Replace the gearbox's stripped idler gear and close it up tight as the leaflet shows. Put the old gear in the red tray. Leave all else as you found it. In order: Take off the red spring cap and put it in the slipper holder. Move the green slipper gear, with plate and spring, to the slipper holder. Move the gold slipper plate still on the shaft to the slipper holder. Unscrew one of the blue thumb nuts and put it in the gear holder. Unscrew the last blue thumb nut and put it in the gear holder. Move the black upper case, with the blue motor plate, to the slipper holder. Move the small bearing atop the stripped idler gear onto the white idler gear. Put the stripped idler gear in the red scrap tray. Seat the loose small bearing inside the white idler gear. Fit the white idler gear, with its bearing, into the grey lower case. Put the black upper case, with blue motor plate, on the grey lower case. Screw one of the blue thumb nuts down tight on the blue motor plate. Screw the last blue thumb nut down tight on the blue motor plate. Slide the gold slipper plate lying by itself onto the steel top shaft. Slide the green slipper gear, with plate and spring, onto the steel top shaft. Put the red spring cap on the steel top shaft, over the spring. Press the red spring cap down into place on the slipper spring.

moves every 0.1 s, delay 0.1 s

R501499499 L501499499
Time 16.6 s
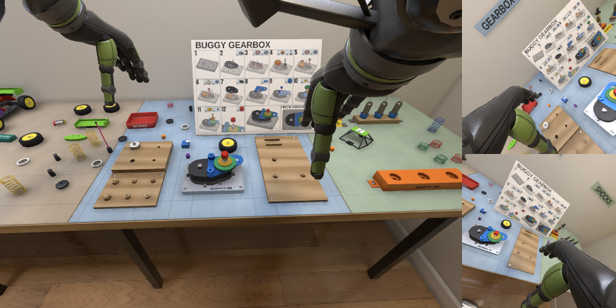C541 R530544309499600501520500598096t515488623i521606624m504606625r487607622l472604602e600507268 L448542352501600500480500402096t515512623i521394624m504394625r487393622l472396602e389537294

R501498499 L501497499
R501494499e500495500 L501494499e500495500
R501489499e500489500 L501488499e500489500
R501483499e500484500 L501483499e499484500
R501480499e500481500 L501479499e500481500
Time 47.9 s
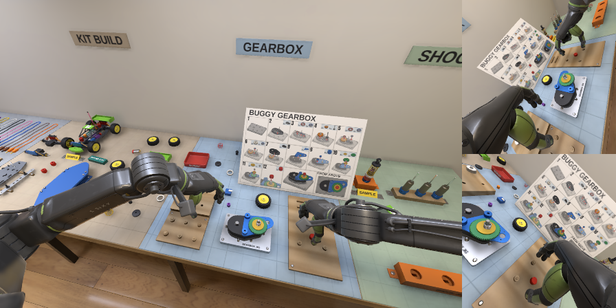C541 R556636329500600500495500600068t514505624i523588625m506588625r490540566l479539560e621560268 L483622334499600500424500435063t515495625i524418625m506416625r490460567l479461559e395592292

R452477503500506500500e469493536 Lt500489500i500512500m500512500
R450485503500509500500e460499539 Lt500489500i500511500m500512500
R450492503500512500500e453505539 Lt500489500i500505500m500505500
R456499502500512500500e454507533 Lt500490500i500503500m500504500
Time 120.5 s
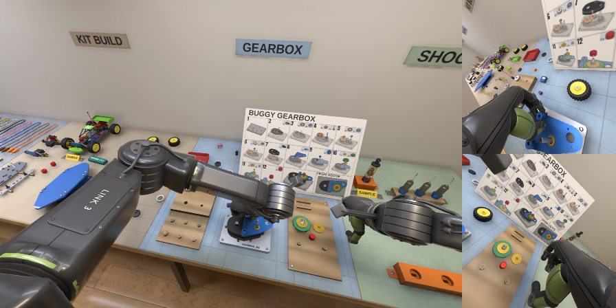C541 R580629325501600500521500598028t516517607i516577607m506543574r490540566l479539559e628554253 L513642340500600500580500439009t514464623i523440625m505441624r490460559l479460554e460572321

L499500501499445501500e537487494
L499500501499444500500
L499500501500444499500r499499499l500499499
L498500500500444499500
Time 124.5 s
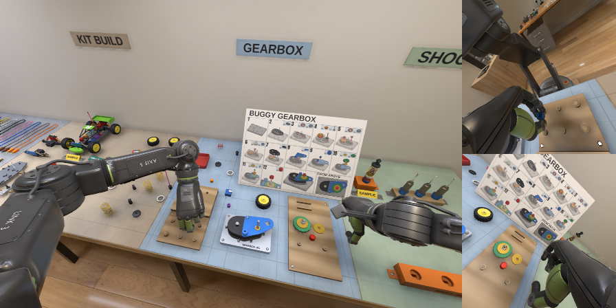C541 R580629325501600500521500598028t516517607i516577607m506543574r490540566l479539559e629554253 L467643333500600500488500599009t515464623i524439625m506440625r490457556l478458551e413578312

L497517499
L499511499
L500505499
hold
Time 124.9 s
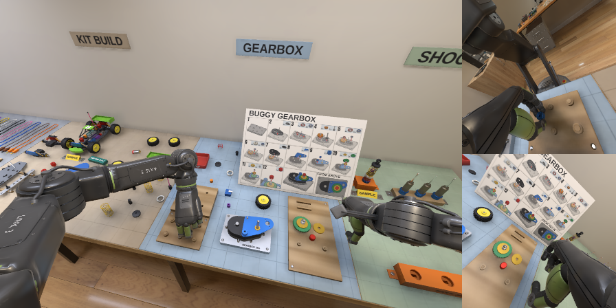C541 R580629325501600500521500598028t516517607i516577607m506543574r490540566l479539559e629554253 L465650333500600500488500599009t515464623i524439625m506440625r490457556l478458551e413581311

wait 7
L500500499
L500502499i499505498
L500504499500501500500
L500504499
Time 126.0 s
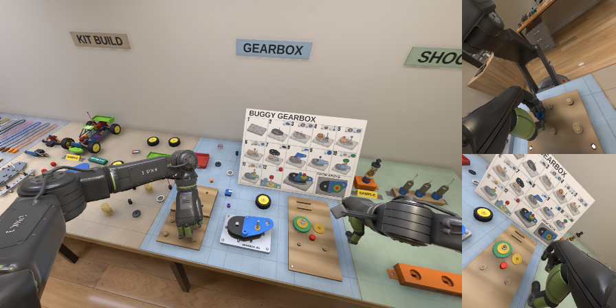C541 R580629325501600500521500598028t516517607i516577607m506543574r490540566l479539559e629554253 L466651333500600500488500599009t515464623i524439625m506440625r490457556l478458551e413582311

L500504499t501495499i499504499
L500505499
Lm501502500
L499499499t501494499
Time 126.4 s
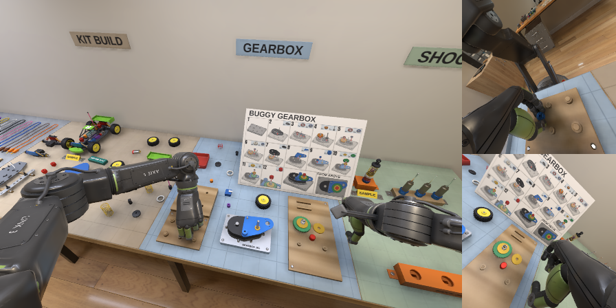C541 R580629325501600500521500598028t516517607i516577607m506543574r490540566l479539559e629554253 L466653333500600500489500599010t515465624i524440625m506441625r490457556l478458551e414583311

Lt501493498m500502499
hold
Li499505498
hold
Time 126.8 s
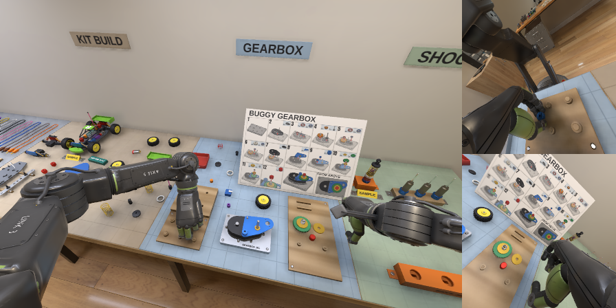C541 R580629325501600500521500598028t516517607i516577607m506543574r490540566l479539559e629554253 L465652333500600500489500599010t515464624i524439625m506440625r490457556l478458551e414583311

hold
Ri500500501 Lt501495499i499504499
Rt501498505i500504507m500500505
Rt503491513i502513515m499506525
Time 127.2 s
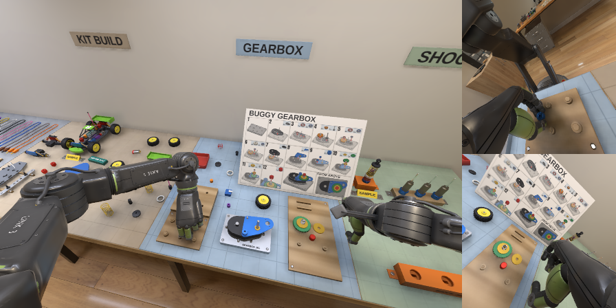C541 R580629325501600500521500598028t516517607i516577608m506543574r490540566l479539559e629554253 L465652333500600500489500599010t515465624i524439625m506440625r490457556l478458551e414583311

Rt500481516i502523515m499532545
Rt499476511i504522508m501557542
Rt501481504m501549523
Rt499491499i504503500m501532504
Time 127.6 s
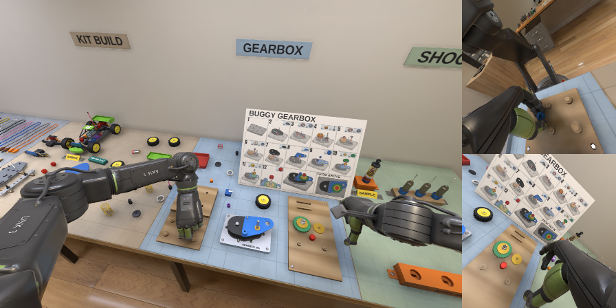C541 R580629325501600500521500598075t516498624i519602624m506573621r490540566l479539559e629554253 L465652333500600500489500599010t515465624i523439625m506440625r490457556l478458551e414583311

Rt498496499i502501500m500513499
Ri503500500
Ri502500500
hold
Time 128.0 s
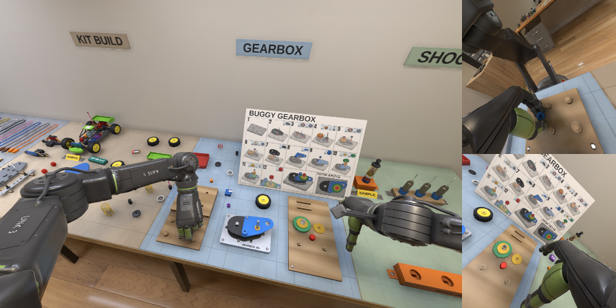C541 R580629325501600500521500598096t515487623i522606624m506605625r490540566l479539559e629554253 L465652333500600500489500599010t515465624i523439625m506440625r490457556l478458551e414583311

Lt500496499i499503499m500501500
Lt500499500i500501500
Lt500501500i500499500m500499500
Lt500504500i500497500m500497500
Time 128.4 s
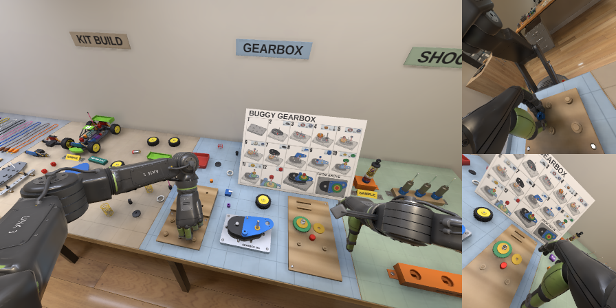C541 R580629325501600500521500598096t515487623i524605624m506606625r490540566l479539559e629554253 L465652333500600500489500599010t515465624i523439625m506440625r490457556l478458551e414583311

Lt500505500i500495500m500495500
Li500496500
hold
Lt500502500i500498500
